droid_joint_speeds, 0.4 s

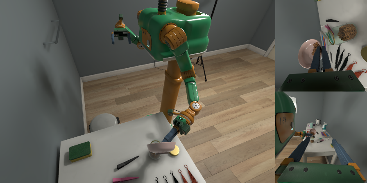R joints -11 19 33 140 -64 89 -46, 249 -72 343, 21 97 -8, 98 -21 4, 80. L joints -32 -1 62 92 114 -41 -16, 237 465 120, 89 39 -22, -27 7 -96, 6. Torso joints 822. Camera 417 689 669, -24 -70 -68, -94 33 -1

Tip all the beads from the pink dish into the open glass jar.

[0.00, 0.00, 0.00, 0.00, 0.00, 0.00, 0.00, 0.00, 0.29, -0.07, 0.24, -0.41, 0.22, -0.36, -0.83, 1.00, 0.000]
